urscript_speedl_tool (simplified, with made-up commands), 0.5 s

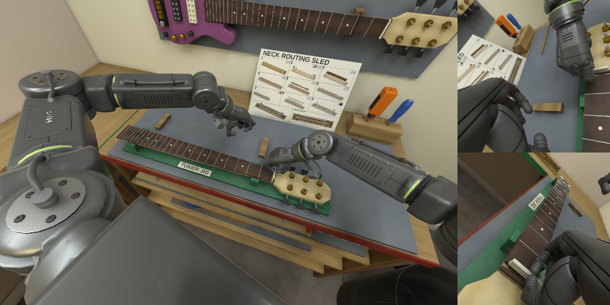R 159 538 333, 0 100 0, -94 0 35, 0, tips 15 32 90, 16 45 92, 5 38 53, -9 36 47, -18 35 43. L 37 435 415, 0 100 0, -93 0 -37, 18, tips 14 -18 90, 14 -61 91, 6 -37 62, -9 -34 55, -18 -33 50. Base. Head 33 52. Camera 619, 0 79 61, 100 0 0

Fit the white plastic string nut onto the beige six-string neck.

right: speedl(in_tool([0.004, -0.001, 0.016, 0.02, -0.07, 0.01]), a=5)
right: rq_move(255)
right: set_thumb([0.000, 0.000, 0.000])
right: set_index([0.000, 0.000, 0.000])
right: set_middle([0.000, 0.000, 0.000])
right: set_ring([0.000, 0.000, 0.000])
right: set_little([0.000, 0.000, 0.000])
left: speedl(in_tool([0.000, 0.000, 0.000, 0.00, 0.00, 0.00]), a=5)
left: rq_move(197)
left: set_thumb([0.000, 0.000, 0.000])
left: set_index([0.000, 0.000, 0.000])
left: set_middle([0.000, 0.000, 0.000])
left: set_ring([0.000, 0.000, 0.000])
left: set_little([0.000, 0.000, 0.000])
set_base([0.000, 0.000, 0.000])
set_head([0.00, 0.00])
